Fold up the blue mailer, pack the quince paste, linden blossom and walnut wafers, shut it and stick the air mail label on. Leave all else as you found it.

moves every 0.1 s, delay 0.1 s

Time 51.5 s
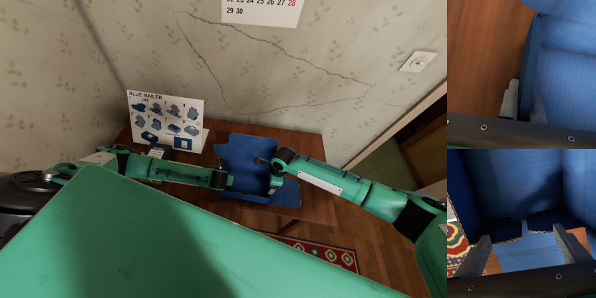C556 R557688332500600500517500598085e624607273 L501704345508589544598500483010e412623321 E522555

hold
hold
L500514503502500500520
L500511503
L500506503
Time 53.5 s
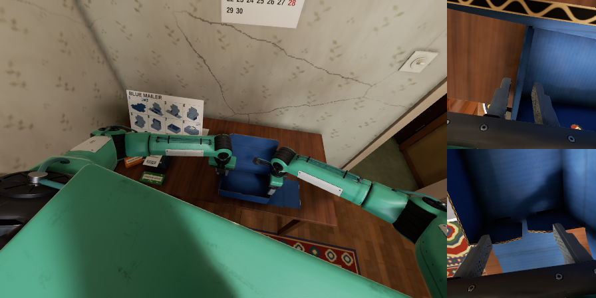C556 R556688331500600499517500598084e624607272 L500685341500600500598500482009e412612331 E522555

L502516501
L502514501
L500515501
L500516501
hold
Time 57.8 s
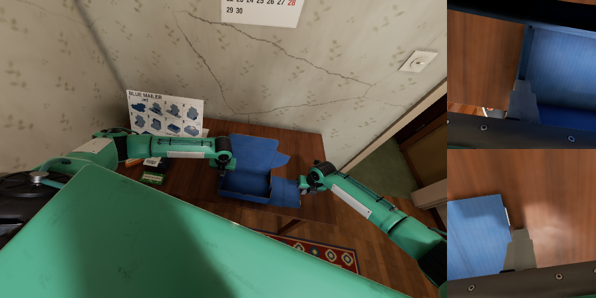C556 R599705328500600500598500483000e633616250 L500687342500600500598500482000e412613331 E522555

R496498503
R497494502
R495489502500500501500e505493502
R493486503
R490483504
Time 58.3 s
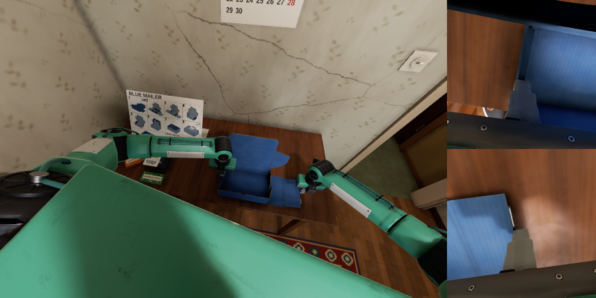C556 R597701329501600500598499482000e634614250 L500687342500600500598500482000e412613331 E522555

R486482504
R482484505
R479487506
R475491507
R475495507
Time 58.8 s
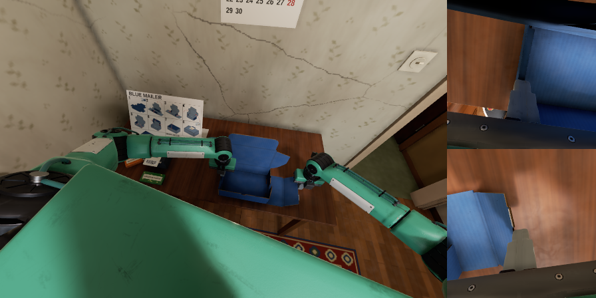C556 R589690330501600500598499482000e634613253 L500687342500600500598500482000e412613331 E522555

R483501505
hold
hold
hold
R508511500501500506540
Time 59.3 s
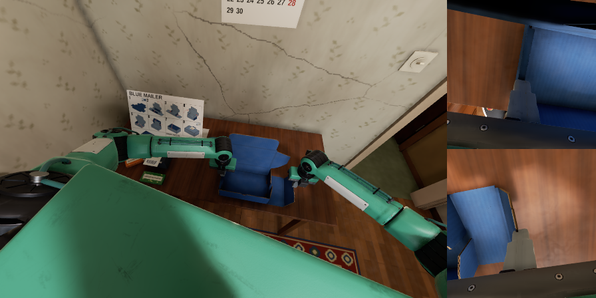C556 R585690331499600500598501483000e633614254 L501687342500600500598500482000e413613331 E522555

R511518500502500513540
R506526500502500515540
R497531502502501514525
R491526503501501510500
R489516503501501504500
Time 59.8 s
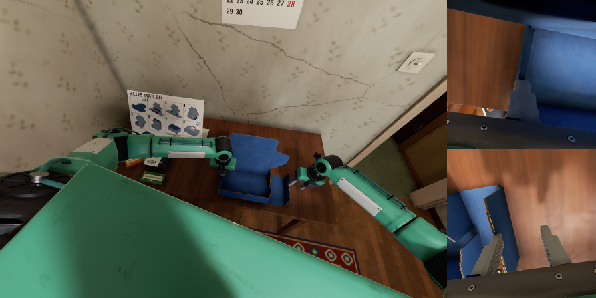C555 R586692332472596505595528484053e636616248 L501687343500600501598500482000e413613332 E522555

R485506504503501502500
R481498505507500504500e501502494
R474492506510499510500
R471491507512499514500
R469497507513498518500
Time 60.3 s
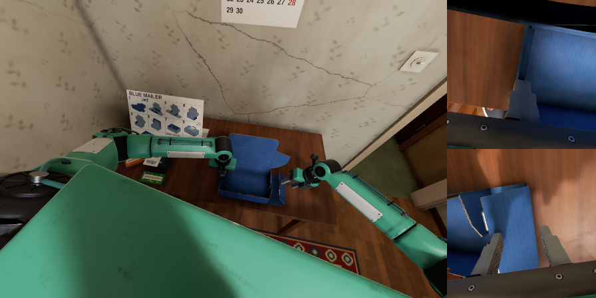C556 R573689333458589517589544489052e635618242 L501687342500600500598500482000e413613331 E522555

R469502507513497519500
R472506507512497514500
R474507507511498507500
R476504507509500498500
R477503506507502491500e495503506
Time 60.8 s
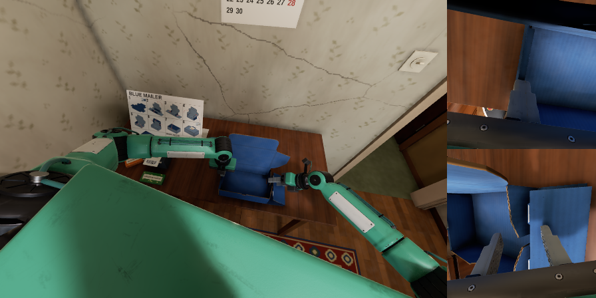C556 R558689336442575532580560504052e629626237 L500687342500600500598500482000e412613331 E522555

R485505505504506482500e495501511
R492508503502509475500e487507511
R496510503502512470500e476516512
R498512503501514467500
R500511503501514470500
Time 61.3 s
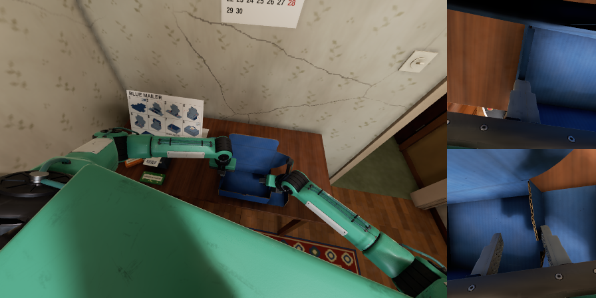C556 R552692337487589543598518492052e620631244 L501687342500600500598500482000e413613331 E522555

R501510503501510480500
R502513502501506490500
R503518501500502497500
R503518500
R501515498
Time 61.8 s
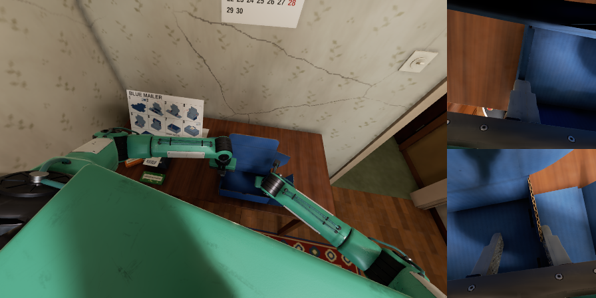C556 R552696338509589546598499482052e612635247 L501687342500600500598500482000e413613331 E522555

hold
hold
hold
R501493496495500507482
R501473495491499511500e516488504
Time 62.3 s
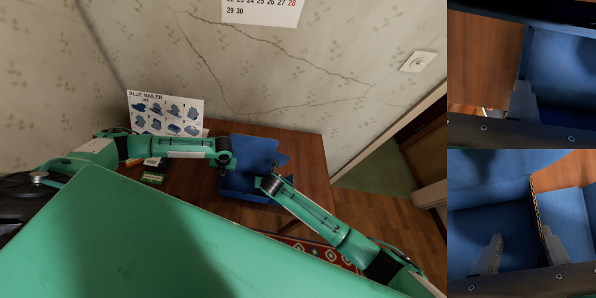C556 R552695337508590543599500483046e613634247 L501687342500600500598500482000e413613331 E522555

R504460496489499512500e520483507
R510461496489498511500e520482506
R525477496489498511500
R541494496489498510500
R548503496489498510500
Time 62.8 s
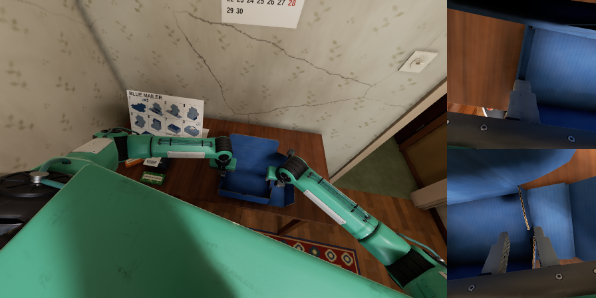C556 R562680334489596524598516484034e625626247 L501687342500600500598500482000e413613331 E522555

R548504495489498510500
R548505495490498510500
R545506496490499509500
R529515498493499506500
R512524501496499503500
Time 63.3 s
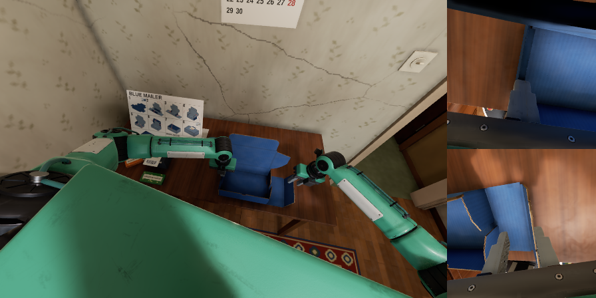C556 R583683331472596507594528483034e633620242 L500687342500600500598500482000e412613331 E522555

R500530502
R495529503
R496520502
hold
R501503502
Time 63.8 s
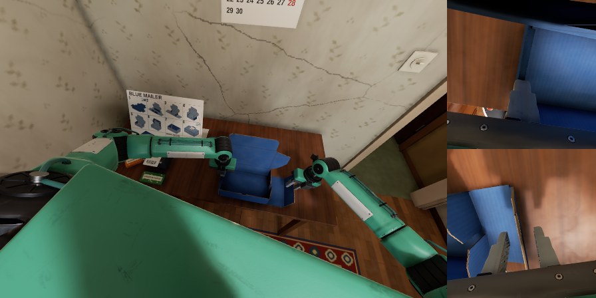C556 R582693331472596506594529483034e630623243 L501687342500600500598500482000e413613331 E522555

hold
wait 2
R502502501499500501494
hold
hold
R501503502500500500494
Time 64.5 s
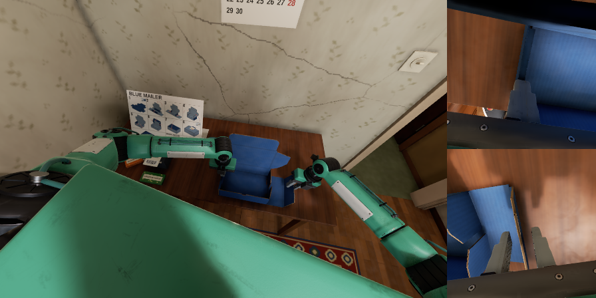C556 R582693331471596505594529483028e630623243 L501687342500600500598500482000e413613331 E522555

hold
R501503502500500500494
hold
R501503501500500500494
hold
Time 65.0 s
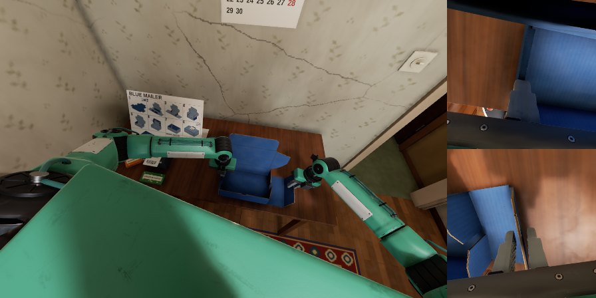C556 R582693331471596505594529483010e629623243 L501687342500600500598500482000e413613331 E522555

R502502501500500500497
R502502502
R501503502500500500497
R501503502
hold
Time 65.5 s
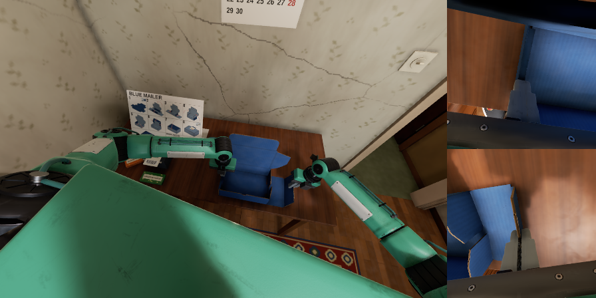C556 R582693331471596506594530483002e630623243 L501687342500600500598500482000e413613331 E522555

hold
hold
R502498502499500497504
R499489503498500491500
R494482504497500486500e501491519
R489478504496500483500
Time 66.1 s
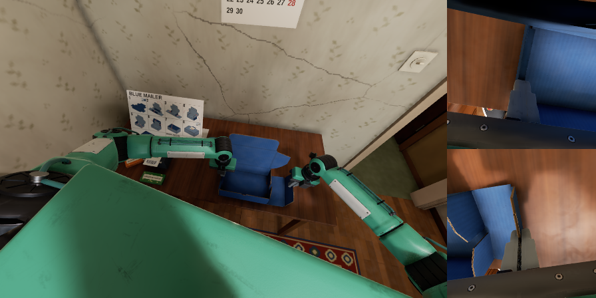C556 R580688332482598504597518482002e630621247 L501687342500600500598500482000e413613331 E522555

R487479505497500484500
R487484505497500488500
R487488505498500491500 L501515501
R487490505498500491500
R486491505498500491500
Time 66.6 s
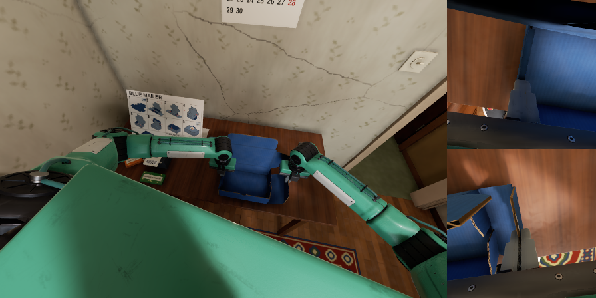C556 R573679333507600499598493482002e624619259 L500687342500600500598500482000e413613331 E522555

R484492505498500490500
R483493505498500490500
R483494505498500490500
R487496504498500493500
R494499503499500497500
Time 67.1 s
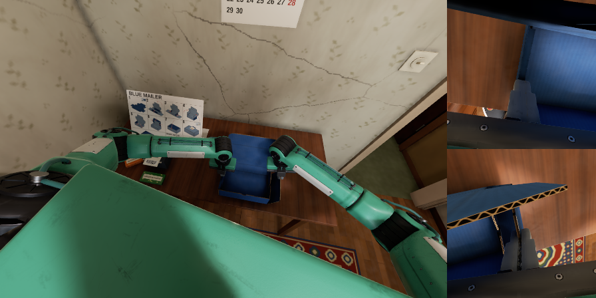C556 R564674334525597496595474483002e615619270 L501687342500600500598500482000e413613331 E522555

hold
hold
R503503501500500501540
R506504501500500502540
R512505499501500506540
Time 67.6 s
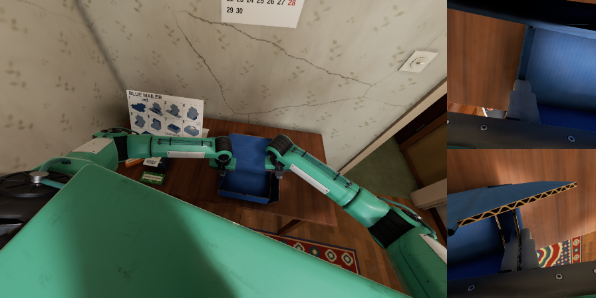C556 R565675334525597496595475483023e616619269 L501687342500600500598500482000e413613331 E522555

R517506498502500509529
R521505498502500510500
R520503499502500510500
R515496499501500509500
R517489498501500508500
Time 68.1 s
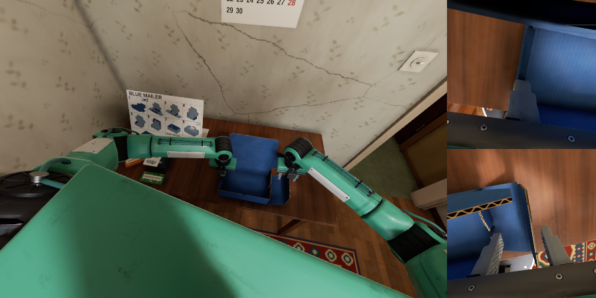C556 R573675333508600499598492482052e625618259 L501687342500600500598500482000e413613331 E522555

R544494494501500507500e529486475
R568508489501500505500e535484464
R553529491e519495473
R520542497
R501531502
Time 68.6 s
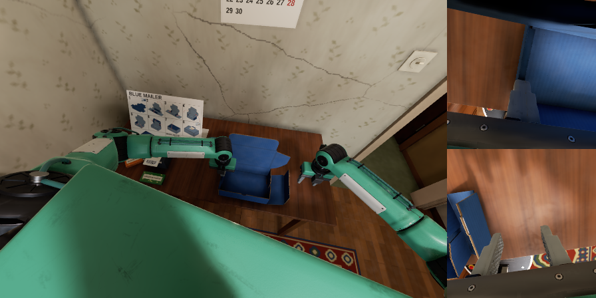C556 R593682329500600501598500482052e635615247 L500687342500600500598500482000e412613331 E522555

R500513502
hold
hold
R486517505502500512500
R472529508504500522500
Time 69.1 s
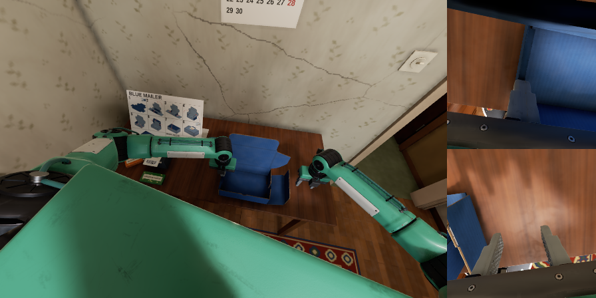C556 R591687330494600502598506482052e634618246 L501687342500600500598500482000e413613331 E522555

R472522507505500520500
R477507506507499515500
R479499506508499514500
R479499505509499514500
R478499506510499514500
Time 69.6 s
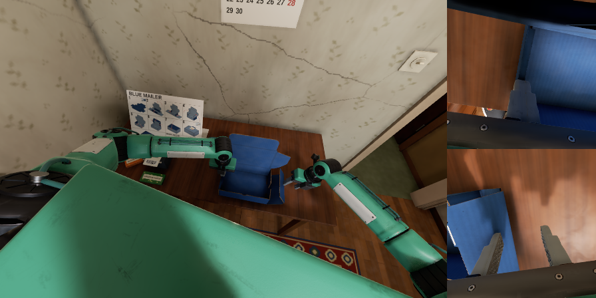C556 R578690332464592514592538487052e630624240 L501687342500600500598500482000e412613331 E522555

R477499505510498515500
R476500506509497515500
R475502507509497514500
R473504507510498511500
R473505506510499506500
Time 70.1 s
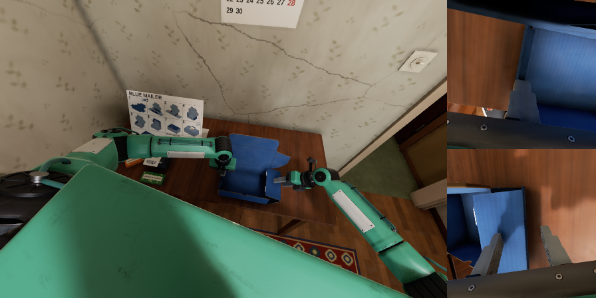C556 R564689335441576527579561499052e626630234 L501687342500600500598500482000e412613331 E522555

R473504506509500498500
R476502506507502489500e495504504
R481505505504506480500e494502509
R490508504503510472500e486507511
R496510503502513468500
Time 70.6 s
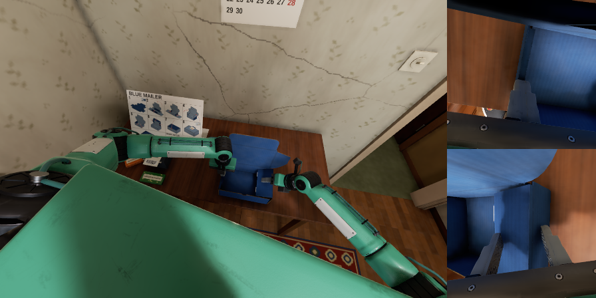C556 R553691336464585540592539499052e621633236 L501687342500600500598500482000e413613331 E522555

R498512503501515466500
R499511503501513472500
R500510503501509482500
R501514502500504492497
R502520501500501498509
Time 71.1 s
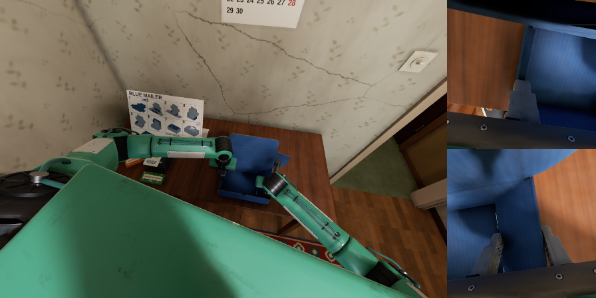C556 R552695337509589545598499482051e607640241 L501687342500600500598500482000e413613331 E522555

R500519501
hold
hold
hold
hold
R507503501499500501490
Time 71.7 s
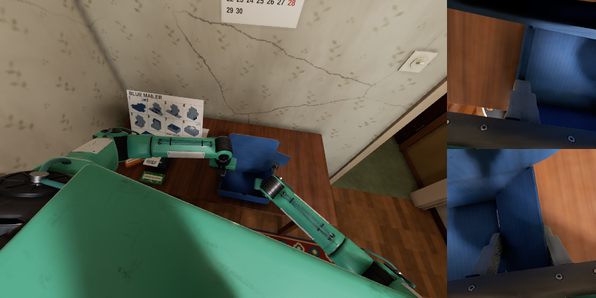C556 R552699337508589545598500482053e606641241 L501687342500600500598500482000e413613331 E522555

R513503500499500501490
R515502500500500500490
R514501500500500499465
R513501500
R508501501
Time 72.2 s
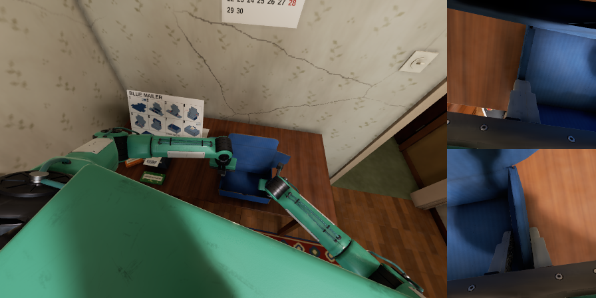C556 R557699336508589545598500483012e610639238 L501687342500600500598500482000e413613331 E522555

hold
R503502501
R503507501500500500497
R503512501500500500497e499500501
R503515501
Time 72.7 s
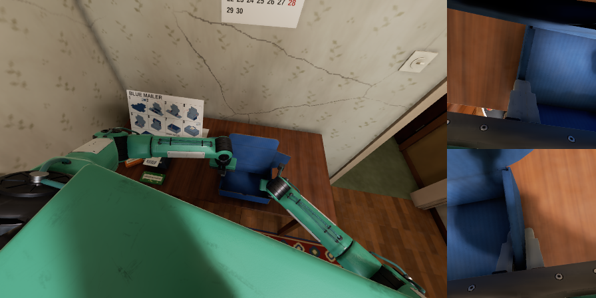C556 R557701336508589545598500483010e610639238 L501687342500600500598500482000e413613331 E522555

R502516501
R502520501
R502522501
R502521501
R502519501
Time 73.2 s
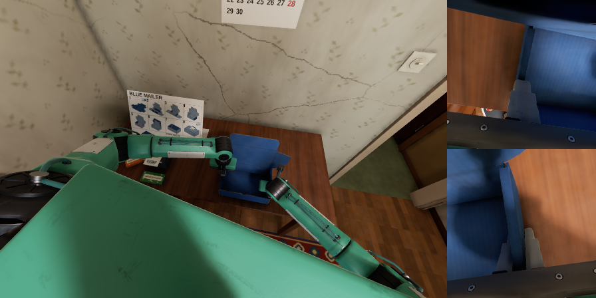C556 R558703337508589544598500482010e609640240 L501687343501600500598499482000e413613332 E522555

hold
hold
R502515502501500500520
R502512502
R502506502
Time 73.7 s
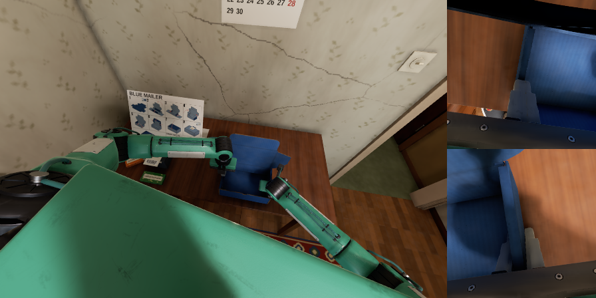C556 R558703336508590543598500482030e609640240 L501687342501600500598499482000e413613331 E522555

R502498503500500500500
R502480504492500501500
R500461503482500503500e504486530
R498453497472500506500e501482541
R497455492468500507500
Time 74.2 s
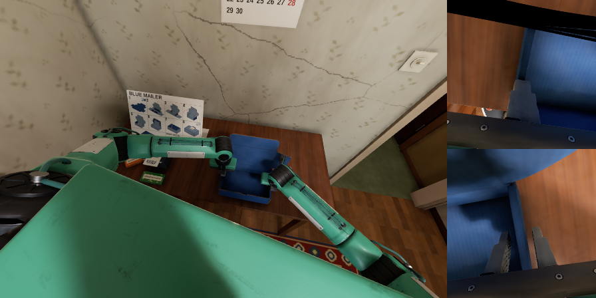C556 R557689335504598520598500482030e610635249 L501687342501600500598499482000e413613331 E522555

R497472493478500504500
hold
R501501500497500500500
hold
hold
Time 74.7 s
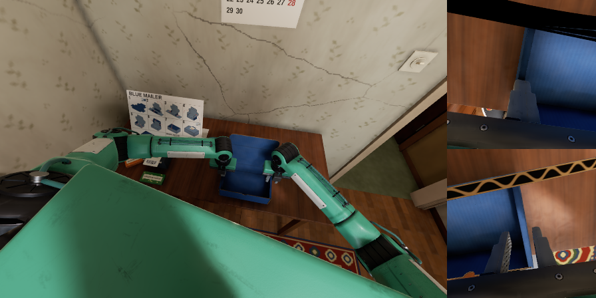C556 R556681333500600500598500482030e609632256 L501687342501600500598499482000e413613331 E522555

R501504501500500501470
R501506501
R501510501500500500500
R501514502
R501516502
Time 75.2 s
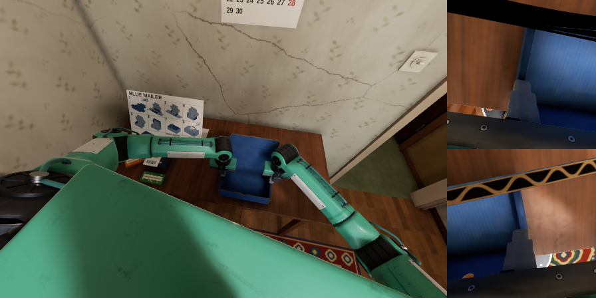C556 R556684333500600500598500482000e608633256 L501687342501600500598499482000e413613331 E522555

R502517502
R502515501
R502516501
R503516501
R503515501 L499514501
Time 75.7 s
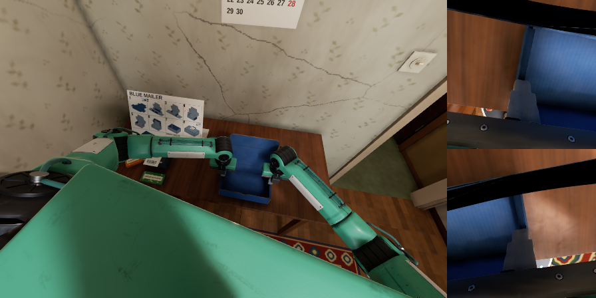C556 R556686334500600501598500482000e608634256 L501687343501600500598499482000e413613331 E522555

R503509501 L499508501
R503501501 L499500501
R503489501 L499489501
R502479501 L499479500
R500483499 L500483499
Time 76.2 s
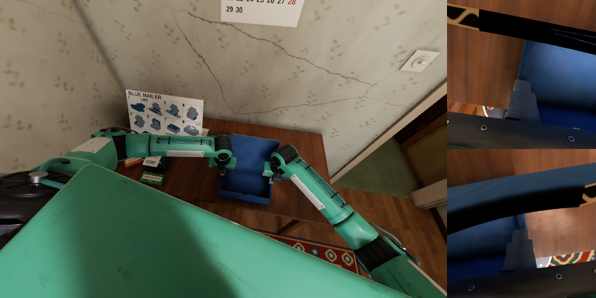C556 R556681332500600500598500482000e608632254 L500682341500600500598500482000e411611330 E522555

R500495499 L500494499
hold
hold
hold
hold
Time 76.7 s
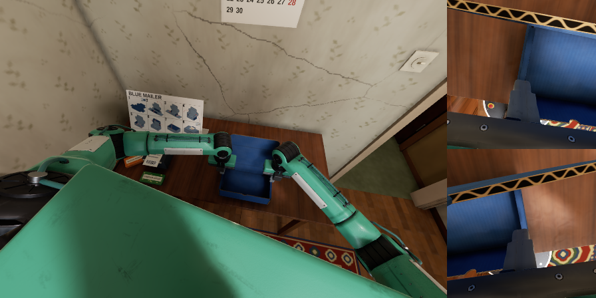C556 R556679332500600500598500482000e609632255 L500680341500600500598500482000e411611330 E522555

R501502499
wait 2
L502502501
R501502500
hold
R509500495 L488500494500502500540e483492498
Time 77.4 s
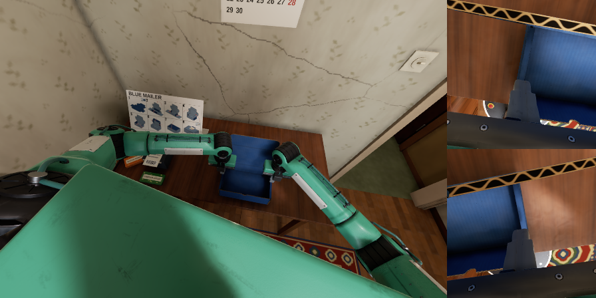C556 R556679332500600500598500482000e609632255 L500680341500600500598500482000e411611331 E522555

R524496486 L466498483500507500540e461483491
R535493479 L448497477500511500540e446476484
R538491477500501500500 L441497479500512500540
R538492477e529490475 L439499489500512501536
R538492478 L439501503499513501500
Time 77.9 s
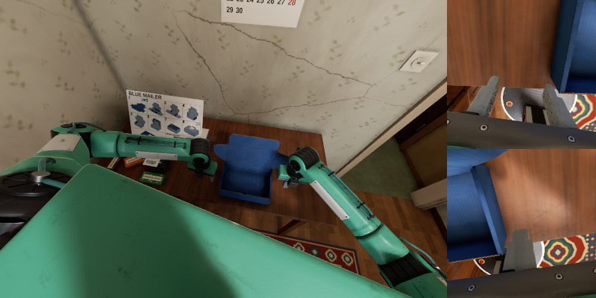C556 R573675322500600500598500481000e623629243 L474678332500600501594500465076e387599323 E522555

R530495483 L440503513499513501500
R516499492 L441504519500512501500
L441505523500512500500
L440505524500512500500
L440505523500511501500
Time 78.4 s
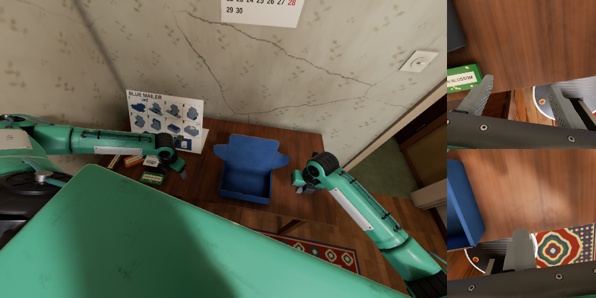C556 R580673317500600500598500481000e628627237 L441679341501600500583500444076e368579311 E522555

L442504522500511501500
L442504523500512501500
L441504523500512501500
L441504523500512500500
L442504523500512500500
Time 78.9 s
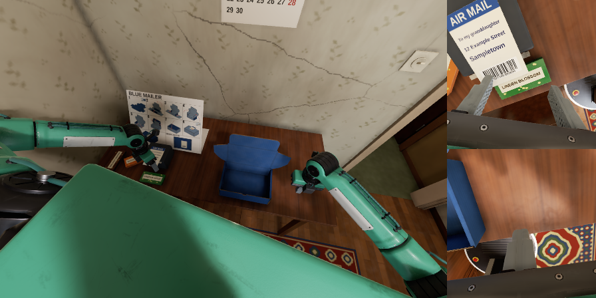C556 R580673317500600500598500481000e628627237 L409681353501600500569500428076e360567303 E522555

L442504523500512501500
L441504523500512501500
L442503523500512501500
L442503522500512501500
L455503517500510501500
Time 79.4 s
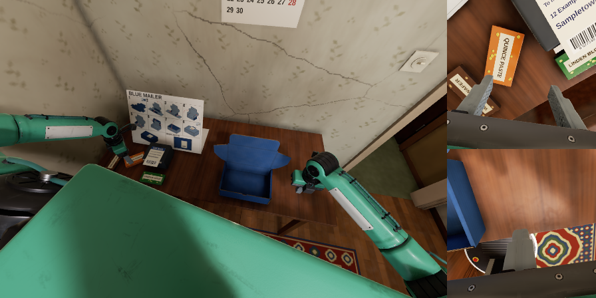C556 R580673317500600500598500481000e628627237 L377682365500600500552500414076e359564301 E522555

L479502508
L497501502
hold
hold
L502501501500500500500
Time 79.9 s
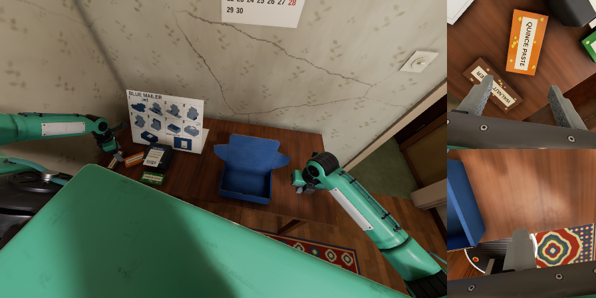C556 R580673317500600500598500481000e628627237 L371683367500600500548500412076e359564301 E522555

L503504501
L511517505
L519530510e512523515
L520536512e516527519
L517534510
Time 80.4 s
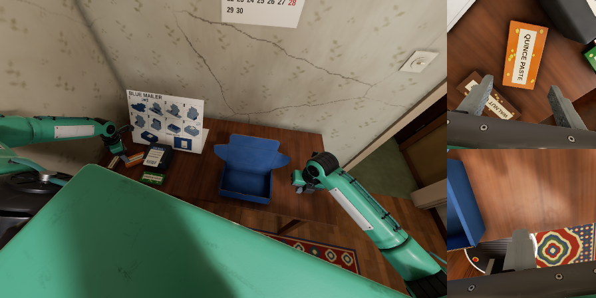C556 R580673317500600500598500481000e628627237 L377693370500600500548500412076e363573307 E522555

L512529505
L506524502
L502521501
L502519500
L502512500
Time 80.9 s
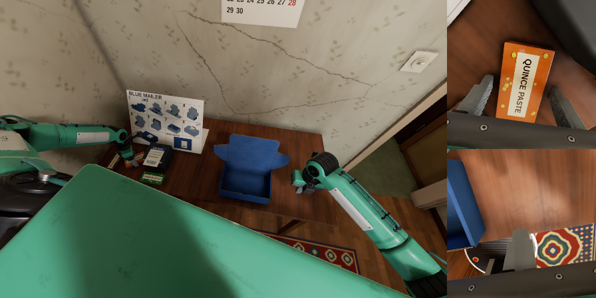C556 R580673317500600500598500481000e628627237 L379706371500600500548500412076e369583311 E522555

hold
hold
hold
L501504500501500500496
hold
L501504501501500501496
